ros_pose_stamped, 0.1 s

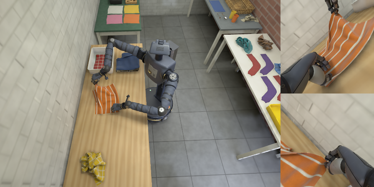R 622 -325 138, 24 -10 -97, 90 -37 25, 0, tips 16 49 121, 22 57 125, 4 53 124, -13 52 122, -28 53 109. L 614 -3 20, 16 -18 -97, -64 73 -24, 16, tips 15 -31 124, 21 -62 125, 4 -62 125, -12 -63 122, -28 -65 109. Base. Camera 861 692 1423, -34 -41 -85, -76 65 -1
right_pose: {position: {x: 0.6217, y: -0.3249, z: 0.1383}, orientation: {x: 0.823, y: 0.553, z: 0.072, w: 0.106}}
right_gripper: {position: 0.0000}
right_thumb: {thumb_x: 0.0161, thumb_y: 0.0486, thumb_z: 0.1213}
right_index: {index_x: 0.0222, index_y: 0.0571, index_z: 0.1254}
right_middle: {middle_x: 0.0041, middle_y: 0.0535, middle_z: 0.1239}
right_ring: {ring_x: -0.0127, ring_y: 0.0516, ring_z: 0.1215}
right_little: {little_x: -0.0280, little_y: 0.0528, little_z: 0.1093}
left_pose: {position: {x: 0.6143, y: -0.0026, z: 0.0200}, orientation: {x: -0.353, y: 0.928, z: -0.113, w: 0.044}}
left_gripper: {position: 0.0159}
left_thumb: {thumb_x: 0.0149, thumb_y: -0.0313, thumb_z: 0.1242}
left_index: {index_x: 0.0212, index_y: -0.0624, index_z: 0.1251}
left_middle: {middle_x: 0.0038, middle_y: -0.0620, middle_z: 0.1252}
left_ring: {ring_x: -0.0122, ring_y: -0.0626, ring_z: 0.1218}
left_little: {little_x: -0.0279, little_y: -0.0651, little_z: 0.1092}
base: {forward: 0.0000, left: 0.0000, turn_left: 0.000}

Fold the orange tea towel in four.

right_pose: {position: {x: 0.6086, y: -0.3254, z: 0.1530}, orientation: {x: 0.833, y: 0.534, z: 0.078, w: 0.124}}
right_thumb: {thumb_x: 0.0183, thumb_y: 0.0693, thumb_z: 0.1101}
right_index: {index_x: 0.0198, index_y: 0.0406, index_z: 0.1186}
right_middle: {middle_x: 0.0041, middle_y: 0.0495, middle_z: 0.1215}
right_ring: {ring_x: -0.0127, ring_y: 0.0515, ring_z: 0.1216}
right_little: {little_x: -0.0279, little_y: 0.0527, little_z: 0.1093}
left_pose: {position: {x: 0.6147, y: -0.0026, z: 0.0192}, orientation: {x: -0.353, y: 0.928, z: -0.114, w: 0.044}}
left_gripper: {position: 0.0176}
left_thumb: {thumb_x: 0.0159, thumb_y: -0.0299, thumb_z: 0.1250}
left_index: {index_x: 0.0212, index_y: -0.0626, index_z: 0.1252}
left_middle: {middle_x: 0.0038, middle_y: -0.0622, middle_z: 0.1253}
left_ring: {ring_x: -0.0123, ring_y: -0.0628, ring_z: 0.1219}
left_little: {little_x: -0.0279, little_y: -0.0650, little_z: 0.1092}
base: {forward: 0.0000, left: 0.0000, turn_left: 0.001}
